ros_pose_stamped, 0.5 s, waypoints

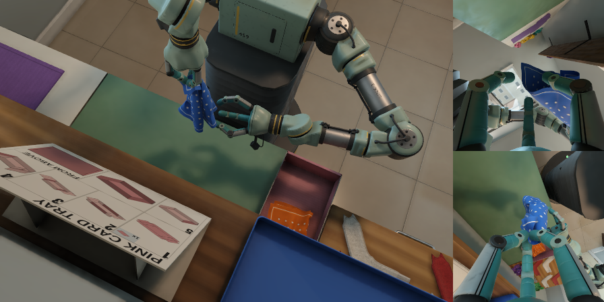R 441 -48 406, 0 0 -100, -56 83 0, 0, tips 0 -8 147, 7 5 147, -6 1 147. L 378 12 178, 20 -98 -9, 98 20 0, 54, tips 0 35 147, 30 -18 147, -30 -17 147. Base. Camera 877 241 1191, -36 -15 -92, -44 90 3
right_pose: {position: {x: 0.4410, y: -0.0476, z: 0.4063}, orientation: {x: 0.293, y: -0.956, z: 0.002, w: 0.001}}
right_gripper: {position: 0.0000}
right_thumb: {thumb_x: 0.0000, thumb_y: -0.0076, thumb_z: 0.1467}
right_index: {index_x: 0.0072, index_y: 0.0053, index_z: 0.1466}
right_middle: {middle_x: -0.0062, middle_y: 0.0007, middle_z: 0.1466}
left_pose: {position: {x: 0.3781, y: 0.0120, z: 0.1781}, orientation: {x: 0.467, y: 0.571, z: -0.426, w: 0.523}}
left_gripper: {position: 0.0536}
left_thumb: {thumb_x: 0.0000, thumb_y: 0.0348, thumb_z: 0.1467}
left_index: {index_x: 0.0299, index_y: -0.0175, index_z: 0.1467}
left_middle: {middle_x: -0.0305, middle_y: -0.0173, middle_z: 0.1465}
base: {forward: 0.0000, left: 0.0000, turn_left: 0.000}

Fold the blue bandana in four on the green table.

right_pose: {position: {x: 0.4410, y: -0.0474, z: 0.4063}, orientation: {x: 0.294, y: -0.956, z: 0.002, w: 0.001}}
right_gripper: {position: 0.0332}
right_thumb: {thumb_x: 0.0000, thumb_y: 0.0187, thumb_z: 0.1292}
right_index: {index_x: -0.0241, index_y: -0.0135, index_z: 0.1200}
right_middle: {middle_x: 0.0247, middle_y: -0.0145, middle_z: 0.1193}
left_pose: {position: {x: 0.3864, y: -0.0289, z: 0.1752}, orientation: {x: 0.480, y: 0.572, z: -0.426, w: 0.511}}
left_gripper: {position: 0.0535}
left_thumb: {thumb_x: 0.0000, thumb_y: 0.0349, thumb_z: 0.1467}
left_index: {index_x: 0.0290, index_y: -0.0168, index_z: 0.1465}
left_middle: {middle_x: -0.0306, middle_y: -0.0173, middle_z: 0.1464}
base: {forward: 0.0000, left: 0.0004, turn_left: 0.000}
